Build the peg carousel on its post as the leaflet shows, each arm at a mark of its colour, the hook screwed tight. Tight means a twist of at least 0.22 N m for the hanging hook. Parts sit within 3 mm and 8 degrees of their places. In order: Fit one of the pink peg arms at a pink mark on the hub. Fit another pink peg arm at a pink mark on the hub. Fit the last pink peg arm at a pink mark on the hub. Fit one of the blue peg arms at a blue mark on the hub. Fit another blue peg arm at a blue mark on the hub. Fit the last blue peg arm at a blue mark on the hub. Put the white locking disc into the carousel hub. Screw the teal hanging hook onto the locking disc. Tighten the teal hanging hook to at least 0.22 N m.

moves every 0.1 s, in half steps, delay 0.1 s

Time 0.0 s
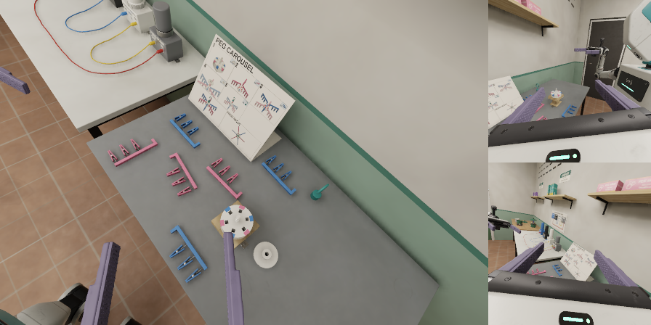C560 R490578264491507599599492509128e520638169 L395601329590507456459478412128e308644306

hold
B500500497
B500500489
B500500478
L502500500 B500500467
R502500498 B500500456
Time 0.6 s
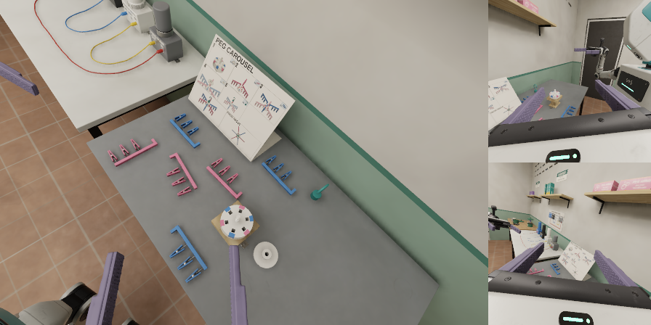C560 R493578260496507600600492505128e519638164 L400601328588507452455478414128e312644309

L502500500 B500500447
B500500440
L502500500 B500500433
B500500428
R500500498 B500500424
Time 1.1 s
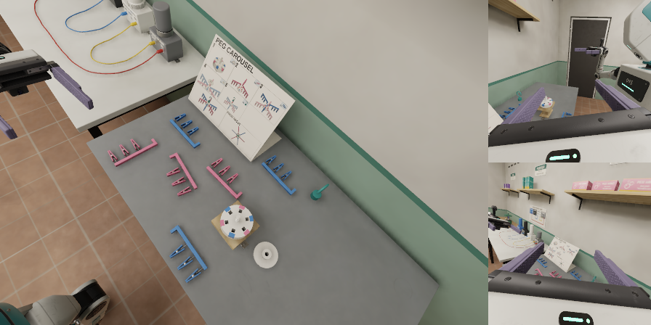C560 R503578232521507598598492480128e504639132 L432601322573507432434478428128e342644326

B500500422
B500500421
L500500498500500500500 B500500423
B500500426
L500500500 B500500431
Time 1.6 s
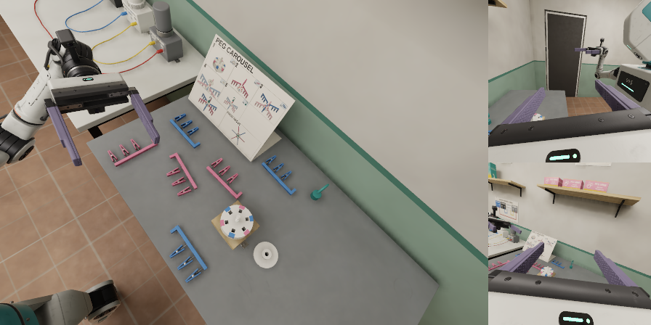C560 R507578201546507589589492455128e484639107 L461601306552507415418478448128e372644334

B500500436
B500500443
B500500452
R500500502 L498500502 B500500462
B500500472
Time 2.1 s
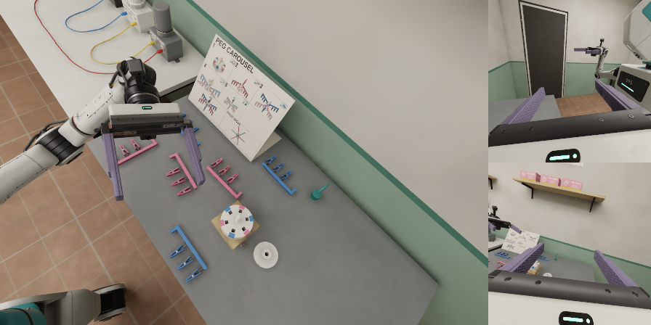C560 R503578174565507576576493435128e456639086 L483601287531507405408478468128e406644334

R500500502 B500500483
R500500502 L498500502 B501500494
B508500500
B521500501
R506502501 B535500500
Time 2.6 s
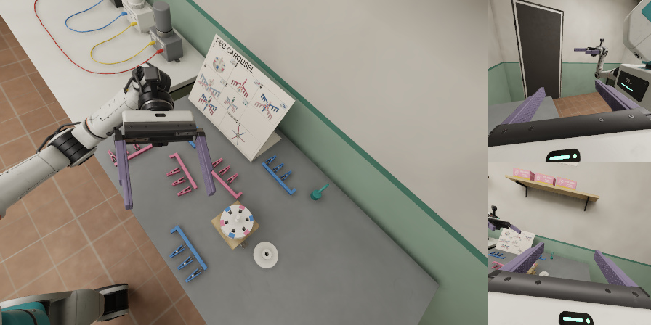C560 R505578172567507574574492433128e456638085 L488600286529507404407479470128e413644334

B546500499
B554500499
B559500500
B561500500
B560500500
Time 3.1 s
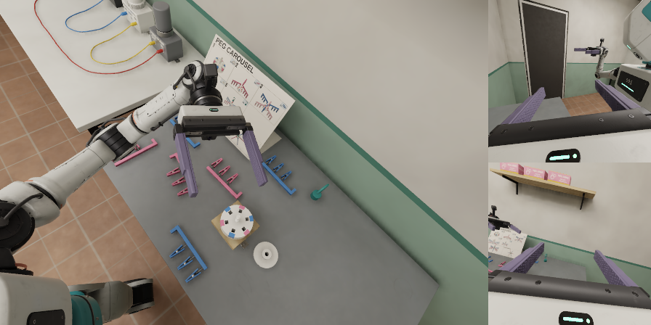C560 R534578180567507574574492433128e485638092 L517601293529507404407478471128e442644342

B555500500
B546500500
B534500500
B522500500
hold
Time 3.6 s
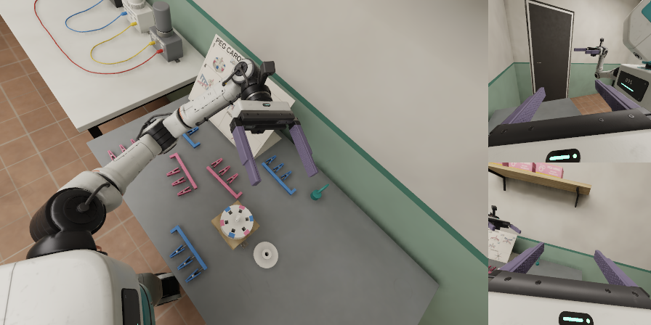C560 R557578185567507574574493433128e507638098 L539601299528507404407478471128e464644347

B501500505
B499500515
B500500526
R503502504 L503502504 B500500536
B500500545
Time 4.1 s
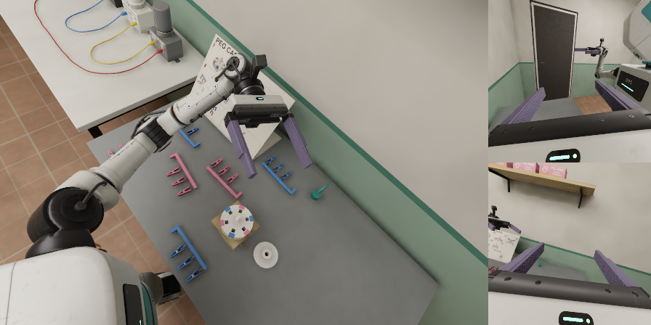C560 R559578194562507578579493439128e515638103 L533601306535507407409478464128e455644349

R498500502 B500500553
L498500500 B501500561
B501500567
R500498502 L498500502500498500500 B500500572
B500500576
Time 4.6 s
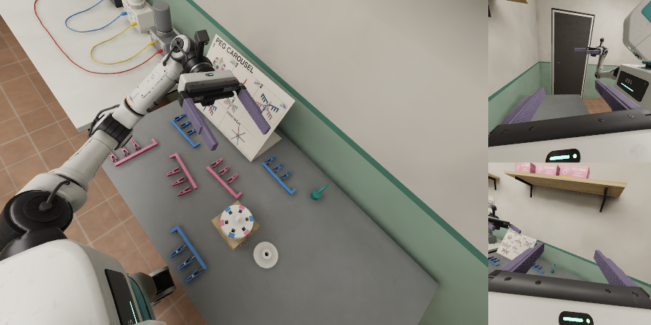C560 R561578222542507591591493459128e540638123 L510601324557507418421478443128e423644347

B500500579
B500500579
B500500578
B500500576
B500500573
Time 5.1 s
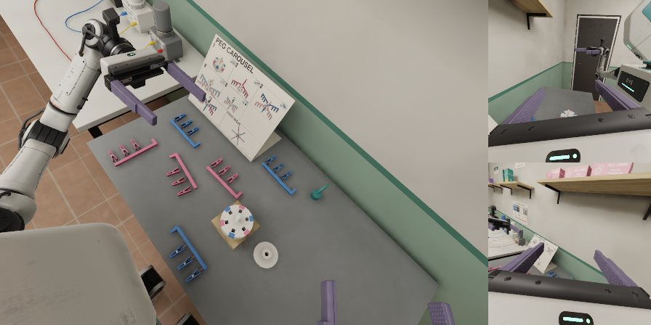C560 R556578253516507598599492485128e560638148 L479601338577507436439478424128e393644339

B500500569
B500500563
B500500555
R502500498 L502500500 B500500546
L502500500500502500500 B500500537
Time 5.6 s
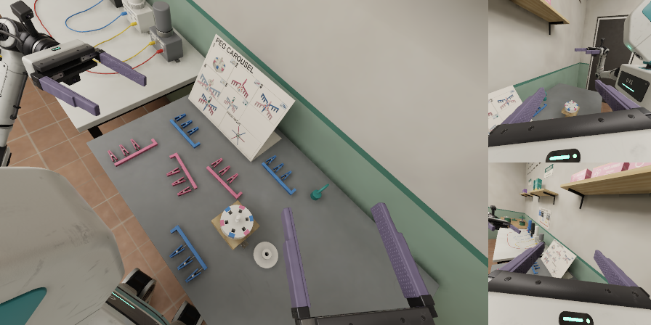C560 R544578278492507599599492509128e574638180 L449601343590507457459478411128e364644322

B500500527
L502500500 B500500517
R502500498 L504500499
hold
hold
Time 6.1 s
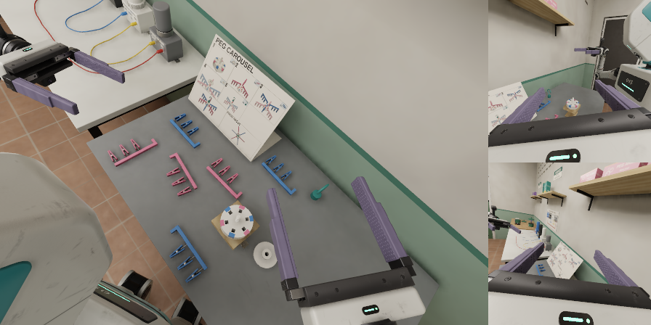C560 R540578285485507599598492516128e577638192 L441601343592507462465478409128e356644315

hold
hold
R502514498496498499460 L502504498505498505460
R504532497487496496460 L504506497508496513460
R507558495479492493460 L508510497513494522460
R511578492472488490500 L507514495518492528500
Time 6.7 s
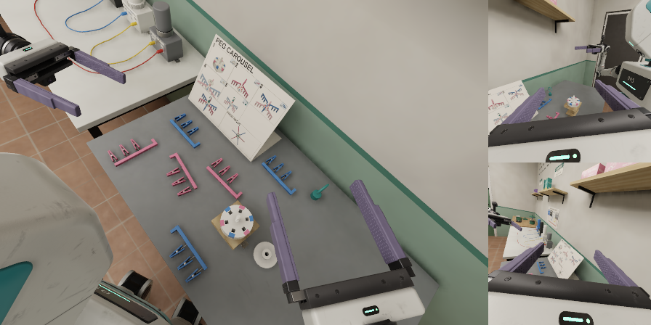C560 R541583285483513598598491518128e576640191 L442602343592515464468480408122e355641316

R513592490468486488500 L507518493520490532460
R513600488466488486460 L507516493520490532460
R511610488468488488464 L507516495520490532460
R511616490470490490500 L506516497520490532480
R513618490470490490500 L506520497520490532500
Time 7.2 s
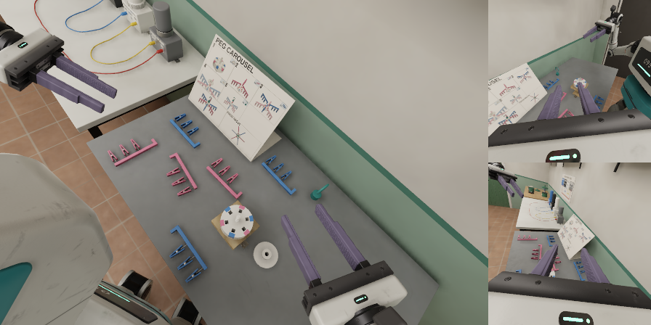C560 R544610282474542587594489533052e572650191 L444606341586547478481491402030e353630318

R513618488470490488500 L505526495520492532500
R513618488470488488500 L503546495520492532500
R513618488470488488500 L504566497522490531500
R513616488470490490500 L504578497520490532500
R512616486470490490500 L501582496520492532500
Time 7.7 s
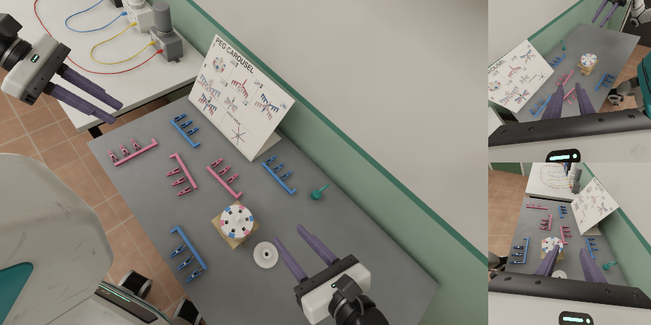C560 R547639279472564572589489545052e567657187 L445617340571570496489505401030e354626320

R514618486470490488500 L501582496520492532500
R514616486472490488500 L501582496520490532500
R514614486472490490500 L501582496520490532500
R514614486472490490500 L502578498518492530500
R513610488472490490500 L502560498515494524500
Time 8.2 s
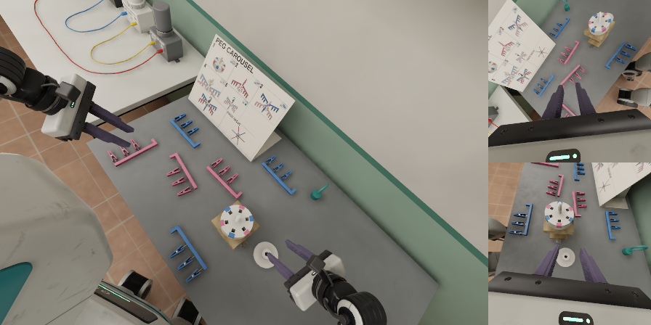C560 R550671276472583549583495556052e564658181 L446639339547587517494522403030e355627320

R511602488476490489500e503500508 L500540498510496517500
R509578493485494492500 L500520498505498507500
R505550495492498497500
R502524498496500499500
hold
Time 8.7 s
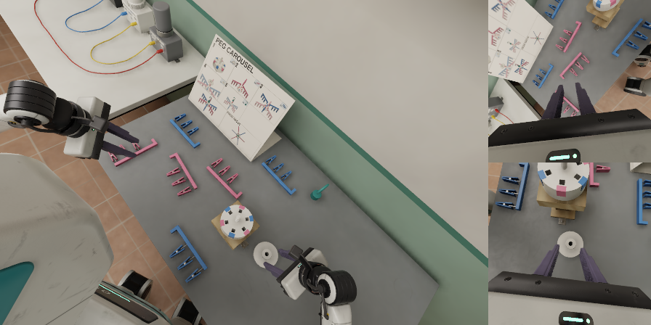C560 R553695273475592531578500562052e564658182 L446649339534590526494529405030e359628322

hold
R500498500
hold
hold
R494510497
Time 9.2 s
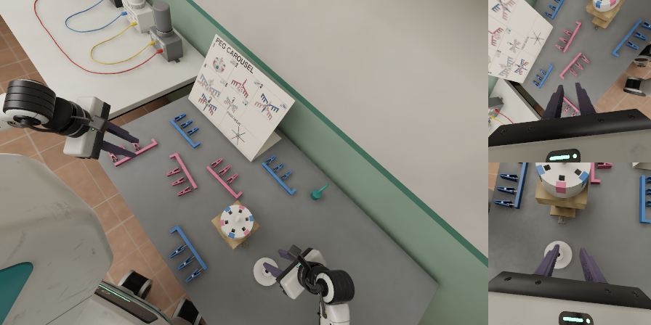C560 R553696273476592530579500562052e564658182 L446649339535590526494529405030e359628322

R487520496
R484532500500498500500
R485538506
R489532506
R495518505
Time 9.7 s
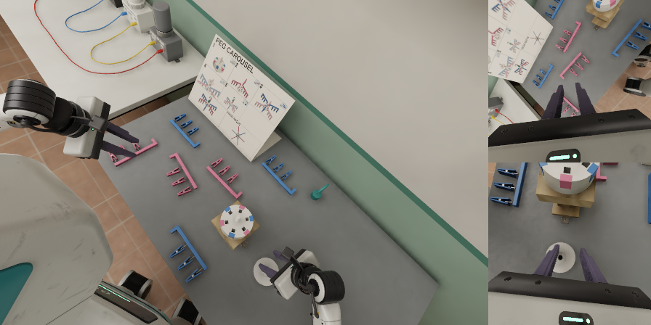C560 R550702274476592531578500563052e562660181 L446649339535590526494529405030e359628322

R496518501500500500460
R496518501500500500460
R496518501500500500460
hold
hold
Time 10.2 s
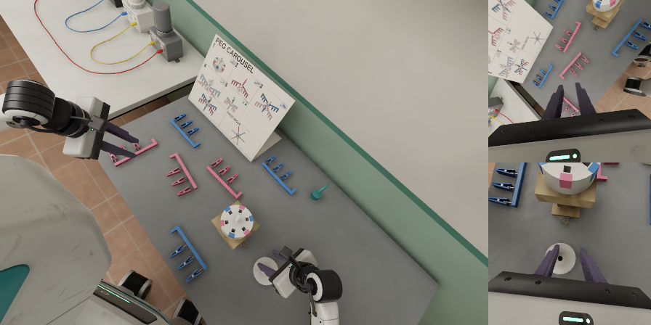C560 R550702274475592530578500563052e562660181 L446649339535590526494529405030e359628322

R502518502501502496462
L502500502
hold
R504514497
R504504497
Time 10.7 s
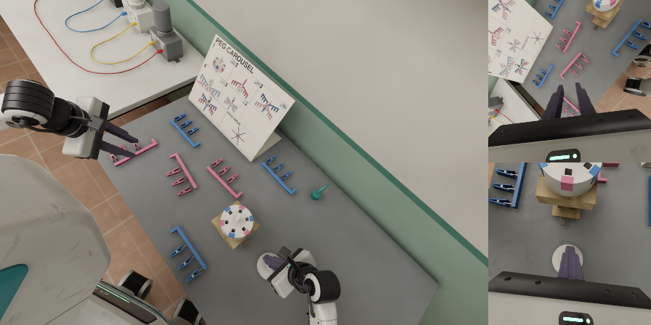C560 R549702274476592531578499563000e562661181 L445649339535590526494529405030e359628322

R507488507
R513464522498500500500e515496536
R524452543e522494560
R533458562e522494576
R538480572e515500581
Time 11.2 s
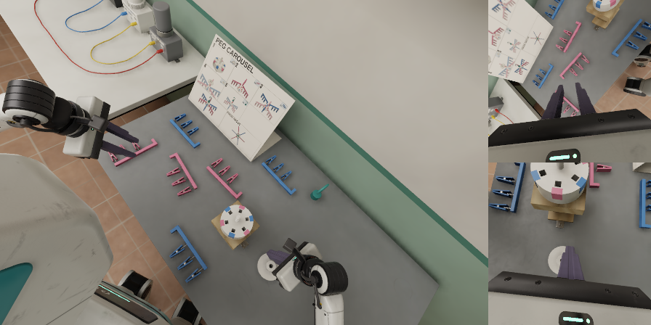C560 R552696279476592530578500563000e565660188 L446649339535590526494529405030e359628322

R539510575e504506574
R535532566e496510559
R527544551
R516544532
R508534513
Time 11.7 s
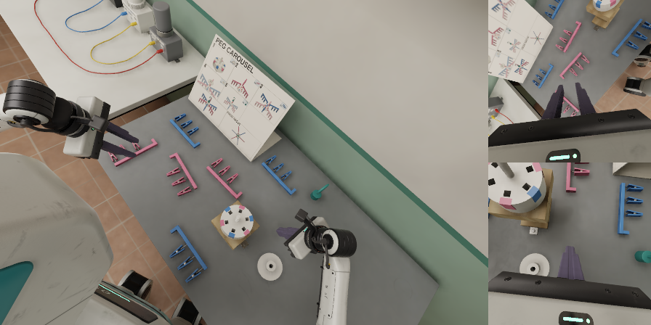C560 R562700297475592529578501563000e565662208 L446649339535590526494529405030e359628322

R502522502
R500512500
R500506500
R500502500
hold
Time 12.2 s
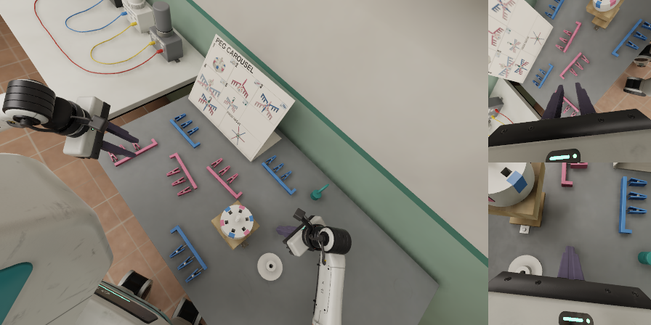C560 R562705298476592530578500563000e565663207 L446649339535590525494529405030e359628322

hold
R501488492500502500500 L500498500
R501474480500504500500 L500496500e498488500
R498466456500510500500 L500496500e498484500
R489464435500518500540 L500496500e494486499
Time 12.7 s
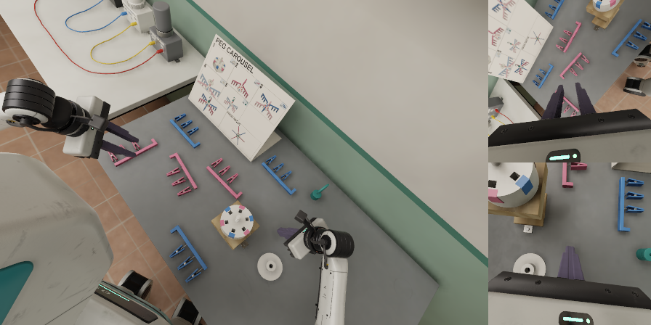C560 R562700293477592531581500559000e566661202 L446648339534590526494529405030e358626322

R478468416500524500540e497486407 Le498490500
R471474405498528500540e486488399
R471484407498526502540e475492403
R475492417498524502527e466500416
R482502442498518500500
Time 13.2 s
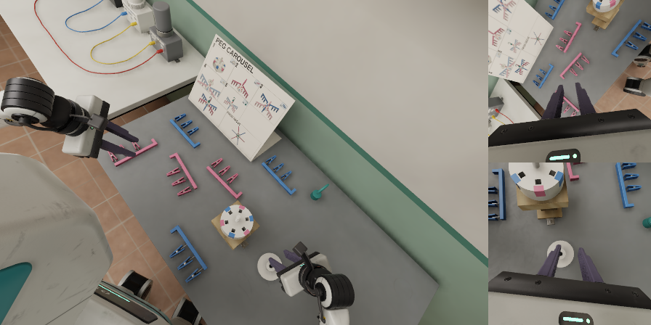C560 R556694272485592536591499541052e563658180 L446648339535590525494529405030e358625322

R489508467498510500500
R496508486
hold
hold
hold
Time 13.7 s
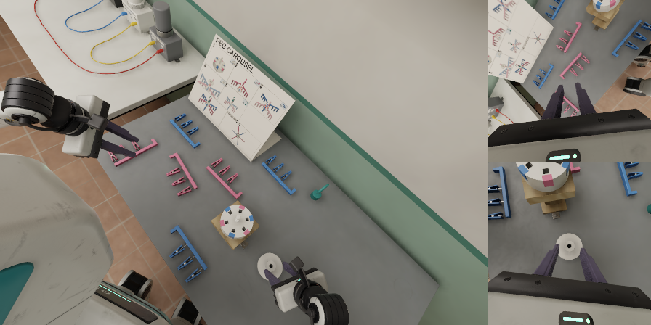C560 R554695266487592536594500535052e558660172 L446648339535590526494529405030e358625322

hold
R498512502
R495526509
R494540513
R494544515
R494534513
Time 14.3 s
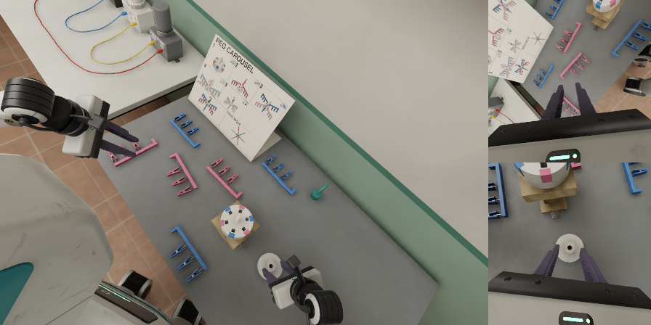C560 R554700267487592536594500535052e557661172 L446648339535590526494529405030e358625322

R497520508
R499510504
hold
hold
R500498500498500500460
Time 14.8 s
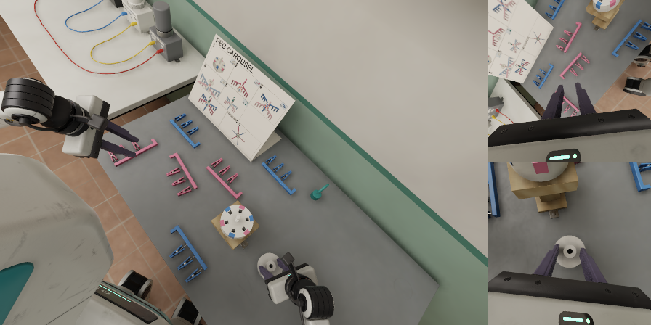C560 R553705269487592536594500535052e556663173 L446648339535590526494529405030e358625322

R500500500498500500460
R500500500500500500460
hold
R500500500500500500462
hold
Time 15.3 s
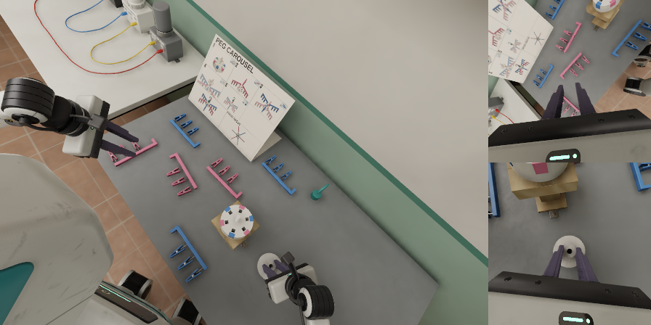C560 R553705269487593535594500535030e556663173 L446648339535590525494529405030e358625322

R500498500
R500490498
R501476496
R510458485
R518448469
R525464450e483492466
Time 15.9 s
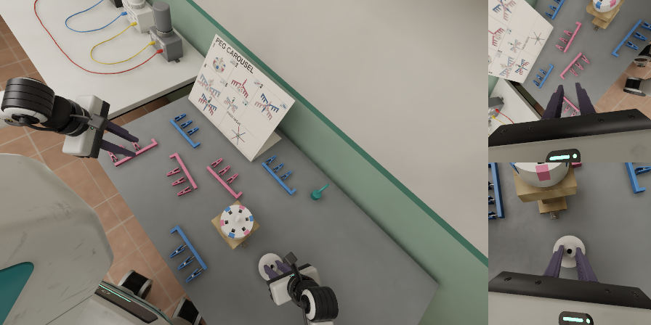C560 R554698267487593536594500534030e558660171 L446648339535590525494529405030e358625322

R530490441
R529524446
R523548459
R513546476
R505532489
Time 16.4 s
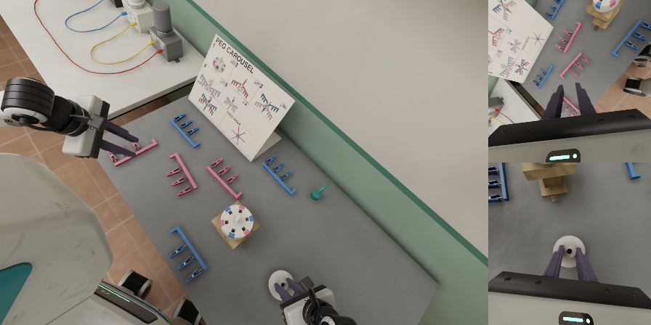C560 R561702254486593535594500535030e548662161 L446648339535590525494529405030e358625322

R502518498
R500508500
R500504500
hold
hold
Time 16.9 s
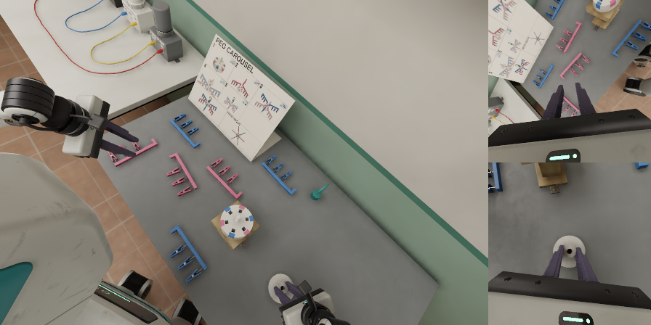C560 R561705254487593535594500535030e547662161 L446648339535590525494529405030e358625322

R500500500500500500522 L508516501498492498503
L518536502494484497500
L533562502489478493500
L543580502487470492500
L547588504486466490500
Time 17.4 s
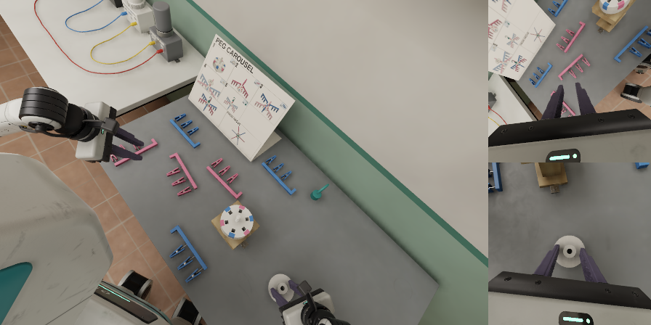C560 R561705253487593535594500535052e547662161 L451658339534591524508523403033e361631323

R500498500 L549588503486466490500
R502488498 L549588503486466490500
R503476494 L549588501486466488500
R499452496501502504500 L547588502486466488500
R495432505499502508473 L543586502486468490500
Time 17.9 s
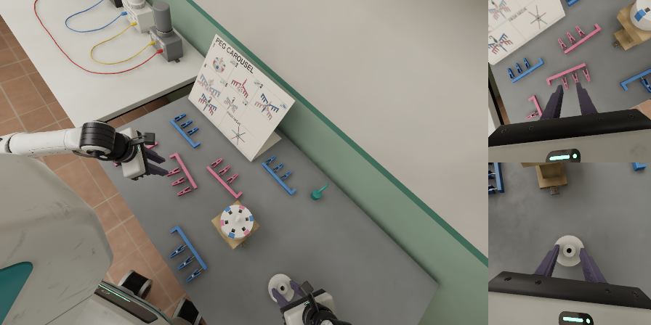C560 R561701253487593535594501534052e548661161 L464682340535591523540508409033e370645321

R482426531494502515500 L531570504491478493500
R467432555491502521500 L518550502495488497500
R461444568492502527500 L506526501500494498500
R457454572492502529500e572442571 L502508500500498498500
R457460572492504529500e558448573
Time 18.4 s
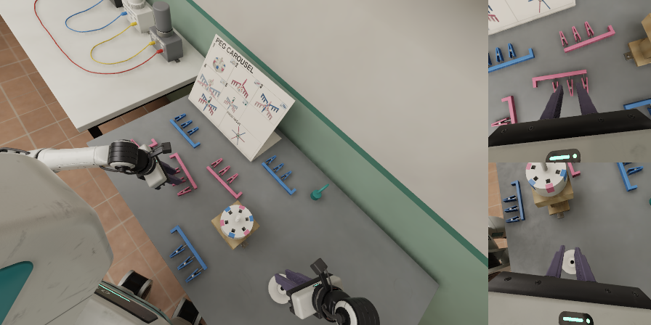C560 R555685263473591531593517532025e564652173 L470696340535591523554500416033e373651319

R461464568492504527500e537478578
R463464568494504527500
R458460576494504529500e509520598
R451454587492504533500
R448450592491504536500
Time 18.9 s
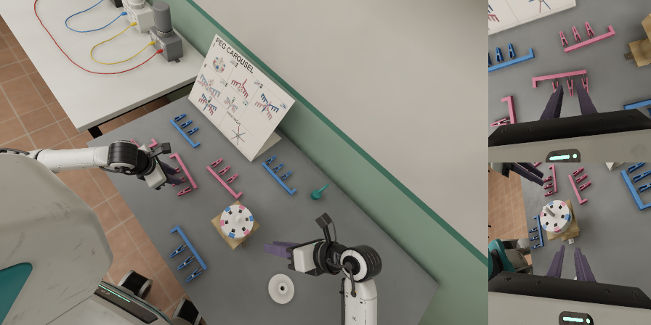C560 R545674282451584524586543526025e574647196 L470696340536591523554500416033e373652319

R448448592488504534500e489502611
R448448590488506534500e487490601
R450448592490506534500 L500500500
R450448594491506536500
R452448593491506536500
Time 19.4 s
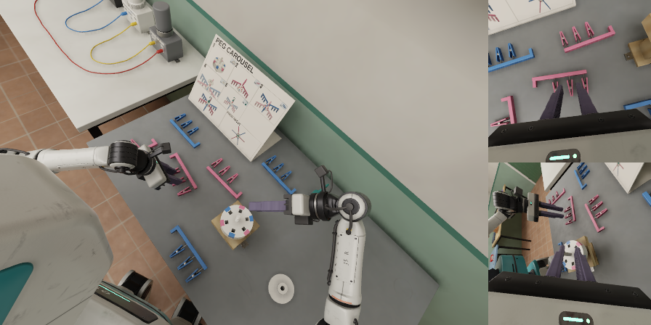C560 R531660307427566518568571517025e570648227 L470696340536591523554500416033e373652319

R454450589490506534500
R455450587490506532500
R465460569493506525500
R476474548496506517500
R489486524499504508500
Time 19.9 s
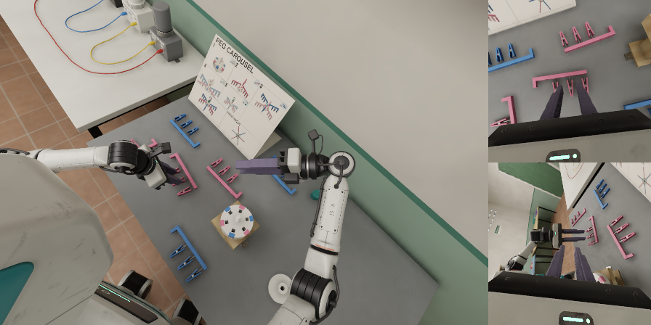C560 R518647330411543516544589507025e560643251 L470696340536591523554500416033e373652319

R497496508501502504500
hold
hold
hold
L505512503
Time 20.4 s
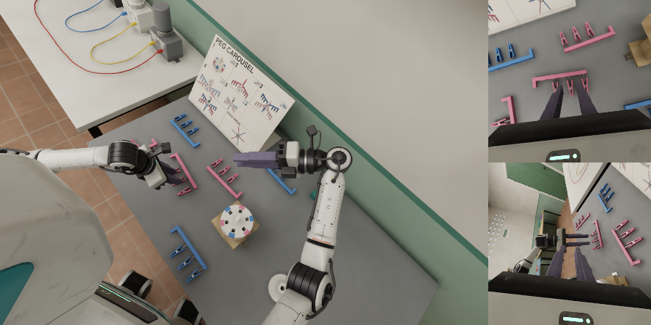C560 R517645333410539517540591505025e558642253 L470696340536591523554500416033e373652319

L511524507
L517538508
L519542509
L513532508
L507520505
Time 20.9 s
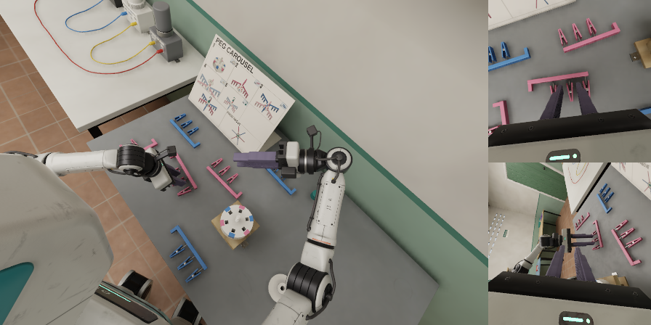C560 R517645333410539517541591506025e558642253 L474704342536591522554500416033e376655318

L503510504
hold
hold
L500498500500500500467
hold
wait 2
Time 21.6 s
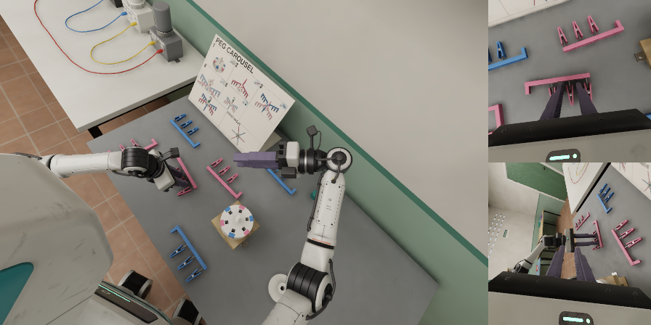C560 R517645333410539517541591506025e558642253 L474706343536591523554500416033e377655318

hold
hold
L500498500
L502490498
L503476495502502500500
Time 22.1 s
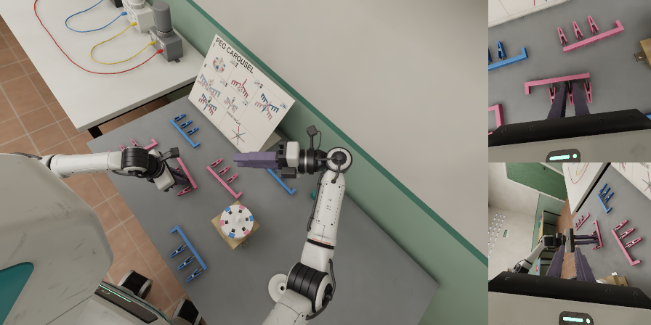C560 R517645333410539517541591506025e558642253 L474706343536591523554500416016e377655318

L510458486503508495500
L519442475505514491500
L531432461507522489500
L538430450506530487500
L541428446508532483500
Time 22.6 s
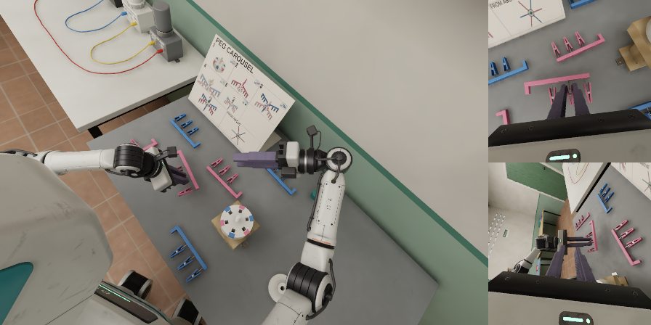C560 R517645333410539517540591506025e558642253 L480691336545587521542501409016e377652320

L543426444509532481500
L543428442510534483500
L543426444508534483500
L541426444508532483500
L541428442508532483500
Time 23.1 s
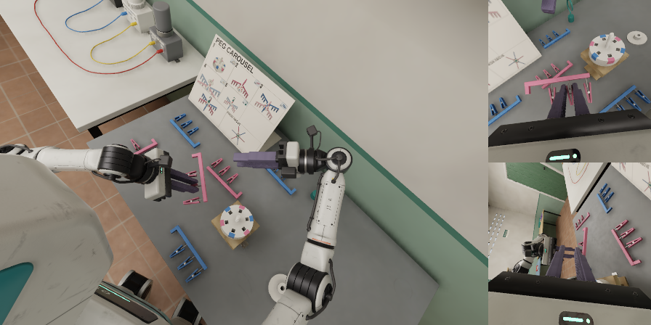C560 R517645333410539517540591506025e558642253 L490673322562578513515504401016e379649322

L541428442508532483500
L537432447508530485500
L527450460506522487500
L519466473505514491500
L508484487501508496500
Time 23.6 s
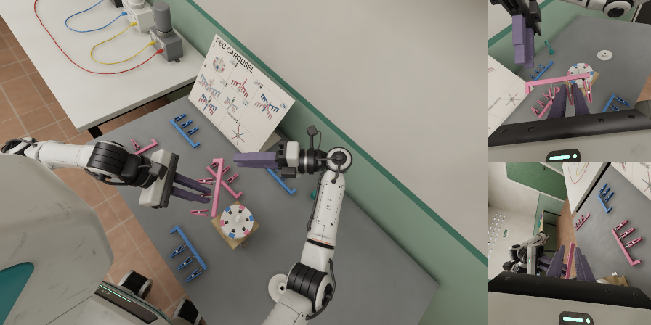C560 R517645333410539517540591506025e558642253 L500655307574567499489511401016e387646325

hold
hold
hold
hold
R486506498 L500500500
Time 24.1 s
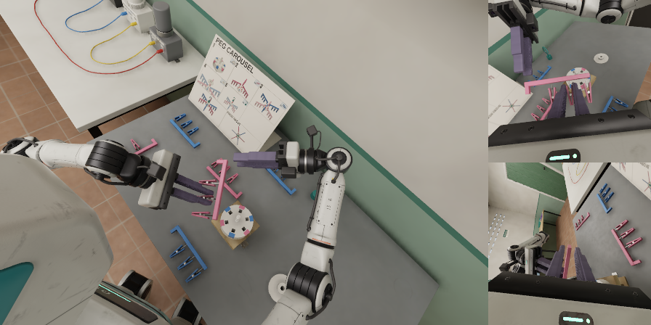C560 R517645333410539517541591506025e558642253 L501653306575566497486512402016e387646325

R469512494500500502500
R465516493
R471512492
R483508494
hold
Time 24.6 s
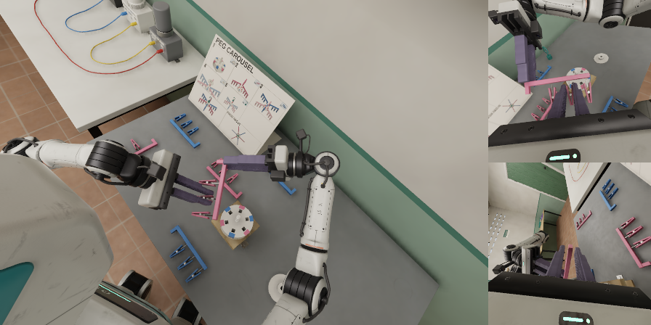C560 R510648331409538517540592506025e557647250 L501653306575566497486512402016e387646325

hold
R500498502500500500475
R500498500
R500500500
hold
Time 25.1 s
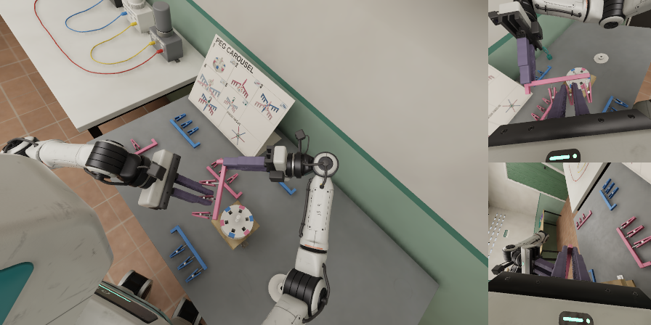C560 R510648331409538517540592506011e557648250 L501653306575566497486512402016e387646325

hold
hold
L500500500500500500514
hold
hold
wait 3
